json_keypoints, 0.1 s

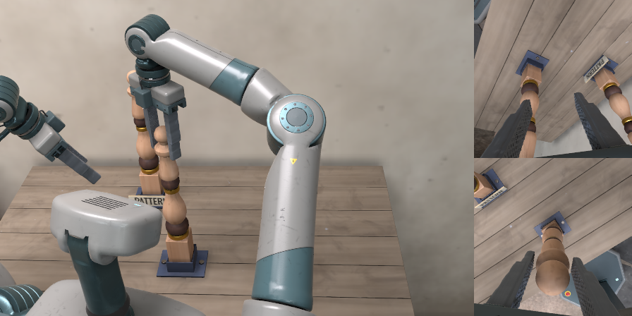R 522 134 361, 0 0 -100, -45 -89 0, 56. L 441 291 331, 41 -29 -87, 59 81 0, 64. Base. Camera -402 -395 1075, 76 30 -58, 33 -94 -5
{"right": {"points": [522.5, 134.7, 480.7, 539.5, 168.3, 360.6, 505.4, 100.6, 360.8]}, "left": {"points": [392.6, 326.1, 434.8, 466.0, 325.1, 331.0, 416.6, 257.2, 330.7]}, "base": [0.0, 0.0, 0.000]}

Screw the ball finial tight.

{"right": {"points": [522.5, 135.4, 480.4, 522.1, 172.7, 360.2, 523.0, 96.9, 360.6]}, "left": {"points": [392.2, 326.4, 435.0, 465.6, 325.2, 331.3, 416.1, 257.4, 331.0]}}
